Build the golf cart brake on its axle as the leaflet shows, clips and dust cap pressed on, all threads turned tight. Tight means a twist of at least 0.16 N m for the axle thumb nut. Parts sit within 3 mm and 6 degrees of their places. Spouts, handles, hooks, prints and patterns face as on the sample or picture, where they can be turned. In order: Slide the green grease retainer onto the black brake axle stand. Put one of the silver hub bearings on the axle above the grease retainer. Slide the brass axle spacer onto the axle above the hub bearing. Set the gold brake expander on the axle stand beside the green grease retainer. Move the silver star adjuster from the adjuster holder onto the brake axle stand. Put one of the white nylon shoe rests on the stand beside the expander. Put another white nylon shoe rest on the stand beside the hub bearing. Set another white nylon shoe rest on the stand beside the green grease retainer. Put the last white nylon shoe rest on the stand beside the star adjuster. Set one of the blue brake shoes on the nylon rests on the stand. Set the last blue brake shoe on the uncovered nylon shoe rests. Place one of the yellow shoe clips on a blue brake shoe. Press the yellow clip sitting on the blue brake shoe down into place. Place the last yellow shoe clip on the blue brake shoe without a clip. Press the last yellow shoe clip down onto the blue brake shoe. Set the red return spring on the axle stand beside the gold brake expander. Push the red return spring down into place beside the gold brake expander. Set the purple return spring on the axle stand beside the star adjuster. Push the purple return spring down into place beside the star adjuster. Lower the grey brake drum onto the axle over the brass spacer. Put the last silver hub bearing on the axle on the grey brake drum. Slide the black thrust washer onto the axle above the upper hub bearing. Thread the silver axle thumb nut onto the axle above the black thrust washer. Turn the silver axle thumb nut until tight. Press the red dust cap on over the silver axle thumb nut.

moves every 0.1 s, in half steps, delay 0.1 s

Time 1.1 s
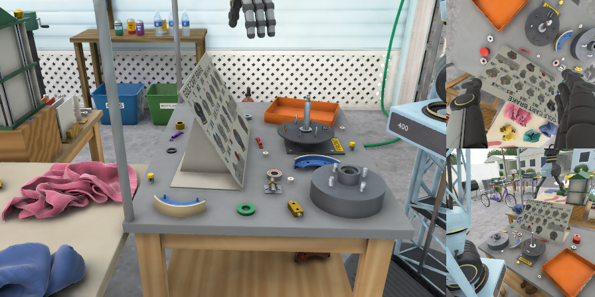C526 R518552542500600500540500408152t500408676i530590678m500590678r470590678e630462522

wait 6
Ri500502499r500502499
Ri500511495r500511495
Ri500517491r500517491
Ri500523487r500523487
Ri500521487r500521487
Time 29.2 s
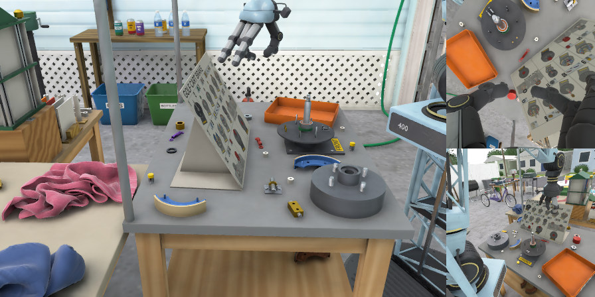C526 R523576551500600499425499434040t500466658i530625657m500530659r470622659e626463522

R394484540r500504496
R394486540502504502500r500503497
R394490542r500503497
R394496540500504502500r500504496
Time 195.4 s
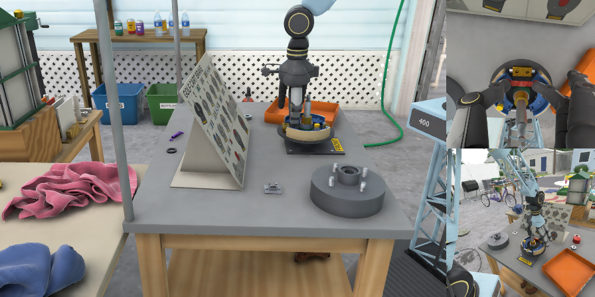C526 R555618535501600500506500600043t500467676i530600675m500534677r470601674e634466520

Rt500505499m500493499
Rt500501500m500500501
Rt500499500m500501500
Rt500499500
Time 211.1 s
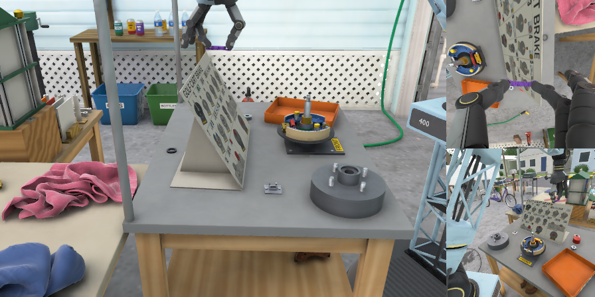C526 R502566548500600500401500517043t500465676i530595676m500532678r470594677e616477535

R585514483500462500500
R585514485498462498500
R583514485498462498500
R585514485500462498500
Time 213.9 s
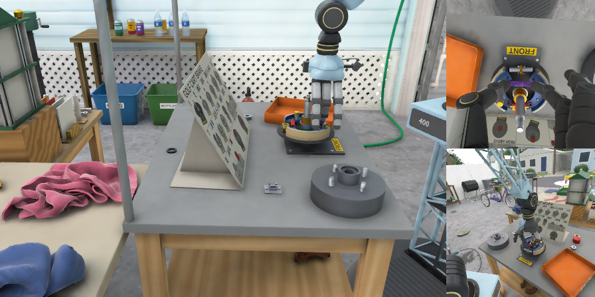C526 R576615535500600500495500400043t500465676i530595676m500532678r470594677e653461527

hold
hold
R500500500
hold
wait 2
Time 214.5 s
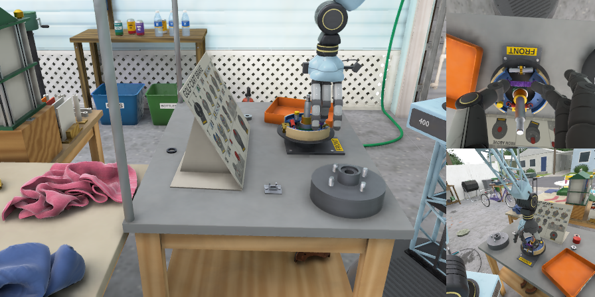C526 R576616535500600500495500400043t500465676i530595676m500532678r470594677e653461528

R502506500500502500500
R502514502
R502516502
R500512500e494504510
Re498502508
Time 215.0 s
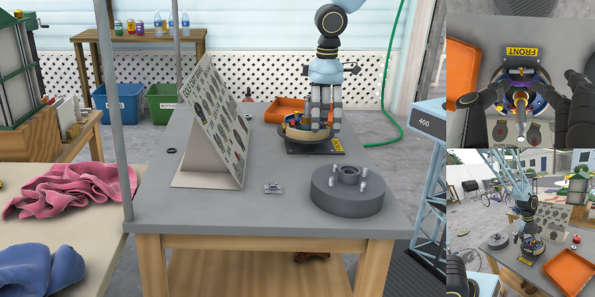C526 R576618535500600500494500400043t500465676i530595676m500532677r470594677e651461529

hold
hold
Rt500506499m500493499
Rt500501500m500499500
Rt500499500m500501500
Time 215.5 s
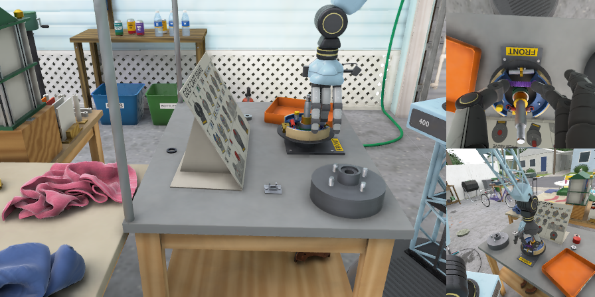C526 R576618535500600500494500400043t500465676i530595676m500532677r470594677e651461529

hold
Rt500499500m500502500
Rt500498500
Rt500497500m500504501
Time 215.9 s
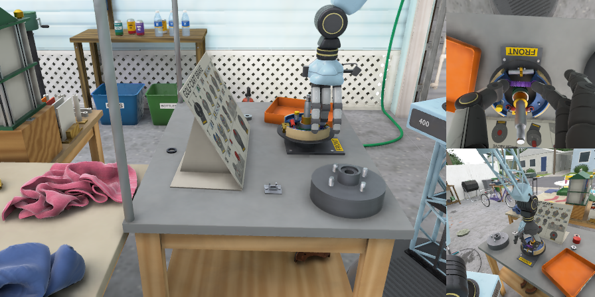C526 R576618535500600500494500400046t500464676i530595676m500533677r470594677e651462529

Rm500504501
Rm500505501
hold
R500498500m500505501
R500490500
R500484500i500502499r500502499
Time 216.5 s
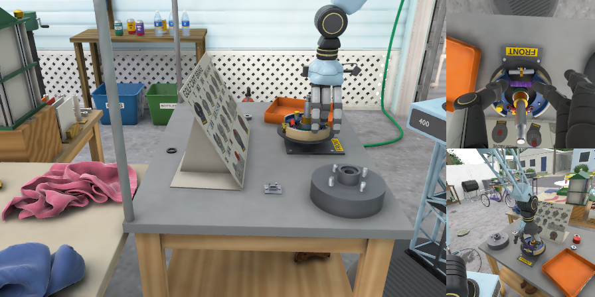C526 R576618535500600500494500400052t500462676i530595676m500537678r470594677e652461529

R500480498502496500500i500515492m500499500r500516491
R498484498t500499500i500520489r500517491
R498492498500498500500i500518490r500517490
Ri500515490r500516489
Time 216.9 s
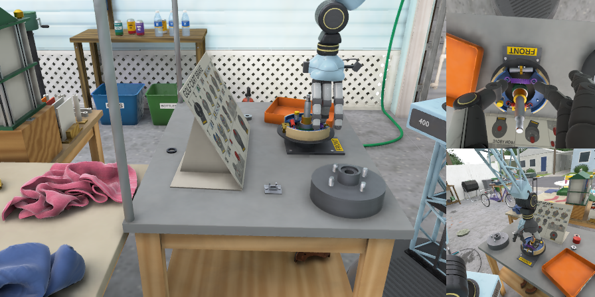C526 R576615534500600501496501400053t500461676i530609668m500538678r470608669e654461528

Ri500511491r500513490
Rt500504500i500509492m500497500r500511491
Rt500505500m500495500
Rm500495500
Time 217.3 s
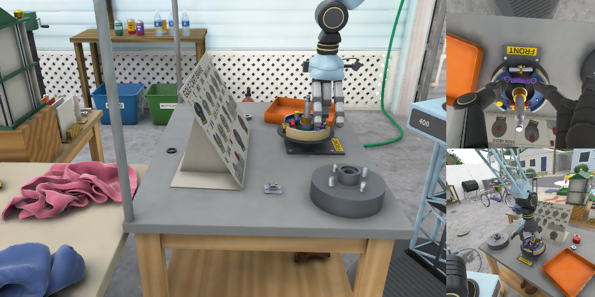C526 R576615534500600500496500400051t500462676i530622659m500536678r470623659e654461528

Rt500505500m500495500
Rt500505500m500495500
Rt500505500m500495500
Rt500505500m500495500
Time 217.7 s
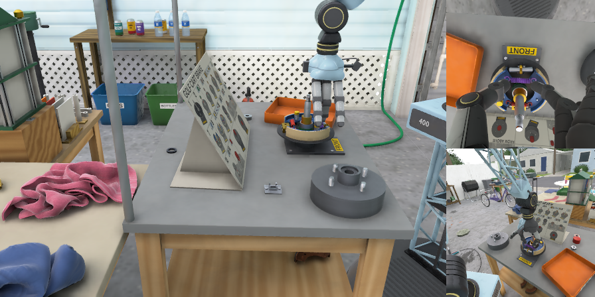C526 R576615534500600500496500400039t500468676i530625657m500530678r470625657e654461528

Rt500505500m500495500
Rt500505500m500495500
Rt500505500m500495500
Rt500505500m500495500
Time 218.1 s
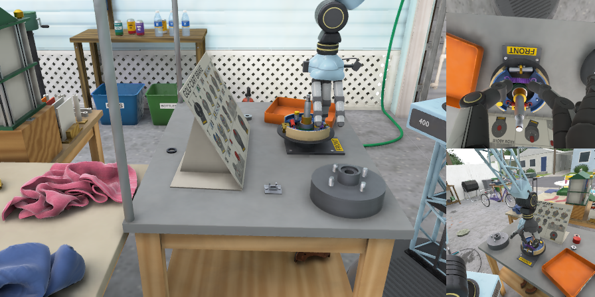C526 R576615534500600500496500400028t500473676i530625657m500525678r470625657e654461528

Rt500505500m500495500
Rt500505500m500495500
Rt500505500m500495500
Rt500505500m500495500
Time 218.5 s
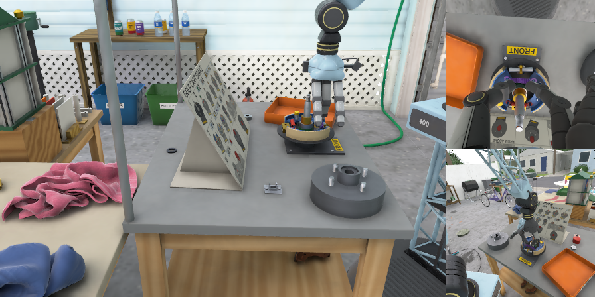C526 R576615534500600500496500400017t500479676i530625657m500519678r470625657e654461528

Rt500505500m500495500
Rt500505500m500495500
Rt500505500m500495500
Rt500505500m500495500
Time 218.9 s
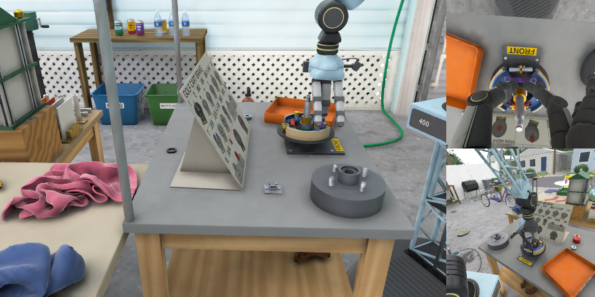C526 R576615534500600500496500400006t500484676i530625657m500513678r470625657e654461528

Rt500505500m500495500
Rt500505500m500495500
Rt500503499i500500501m500495498r500499500
Rt500514494i500496504m500478489r500496503
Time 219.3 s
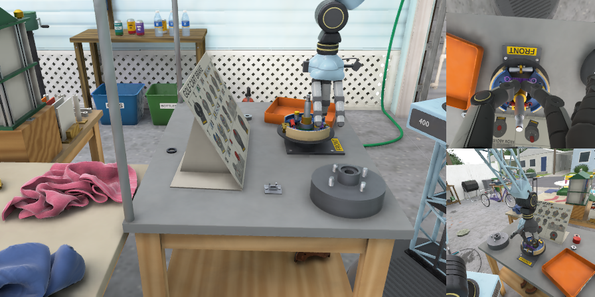C526 R576615534500600500496500400000t500489676i530625657m500509679r470624657e654461528

Rt500510495i500493506m500483492r500493506
Rt500504499i500493506m500493498r500492506
Rt500502499i500492506m500496499r500492506
Rt500501499i500492506m500496498r500492506
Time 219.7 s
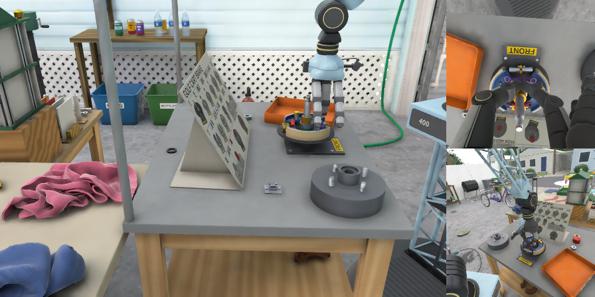C526 R576615534500600500496500400000t500489676i530618663m500508678r470616664e654461528

R500504500i500492506m500496498r500494505
R500512498i500494504r500494504
R500518498r500497502
R500520500i500499500
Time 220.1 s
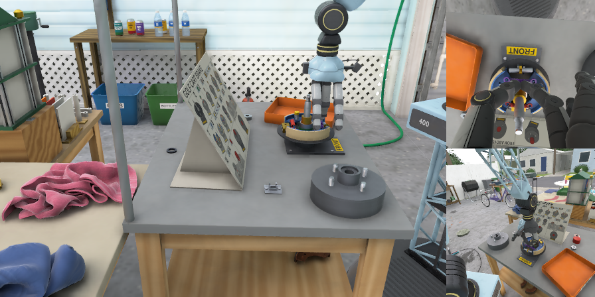C526 R576617534500600500496500400000t500488676i530609669m500508678r470609669e652461529

R500520500r500501499
R502524500m500498500r500501499
R500530502t500508497i500502499m500490496r500502499
R500536500t500521490i500501500m500471484r500501499
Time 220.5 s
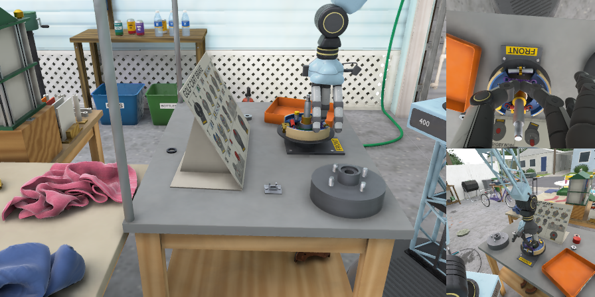C526 R576618534499600501496501400000t500489674i530610668m500507676r470610668e651461529

R500536500t500531482i500496502m500456469r500496502
Rt500532481i500492505m500454466r500492505
Ri500492505r500492505
Ri500492505r500492504
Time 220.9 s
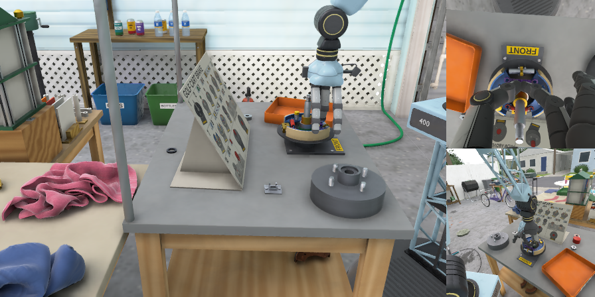C526 R575619535499600501496501400000t500491673i530605671m500507675r470604671e650462529

R502530496t500494503i500520485m500503503r500520485
R502524496t500497504i500522484m500500503
R502514498
R502504500
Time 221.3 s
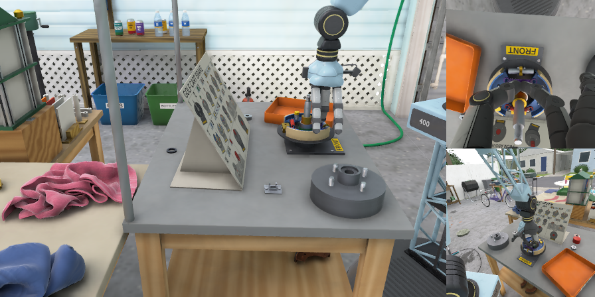C526 R575619534499600501496501400000t500490674i530622659m500508677r470622659e651462529

R502496500t500501502r500503498
R502488498t500493501m500507500
R502476496t500491500m500510499
R501466478500504500500t500488499m500512499
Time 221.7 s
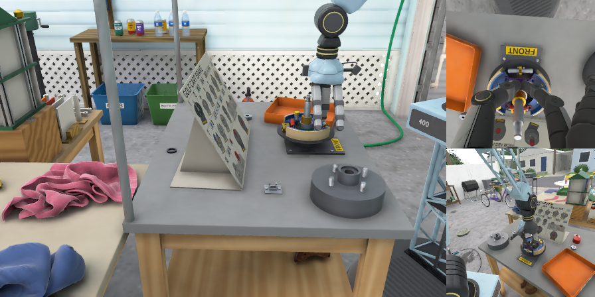C526 R576616534500600500496500400004t500485676i530624657m500512678r470625656e653461528

R502462446500510500500t500488500m500513500
R503468414500512500500t500488500m500512501
R504476394500512500500t500488500m500512500
R502484388498514500500t500487500m500512500
